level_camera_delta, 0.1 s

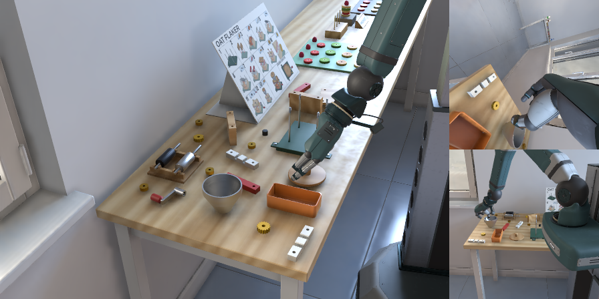R 140 680 949, -44 86 26, -51 0 -86, 21, tips 15 22 124, 15 73 126, 6 43 74. Base. Camera 849, -3 54 84, 100 5 0

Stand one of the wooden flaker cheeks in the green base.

R500500500t500500500i499499499m500500500 B436500493
